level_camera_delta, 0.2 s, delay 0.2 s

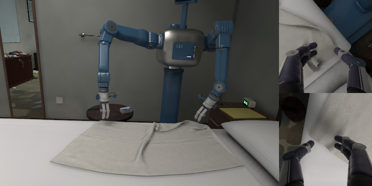R -201 455 1079, 0 100 -2, 43 -2 -90, 53, tips 0 -39 146, 12 31 147, -12 32 147. L 405 453 1097, -33 92 20, 66 7 75, 44, tips 0 31 145, 12 -30 147, -12 -30 147. Camera 1101, 1 27 96, 100 -5 0

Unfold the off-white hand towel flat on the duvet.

R502506506500496498486t500511499i500493499m500494499 L501506501497503499500t500500500i500500500m500500500
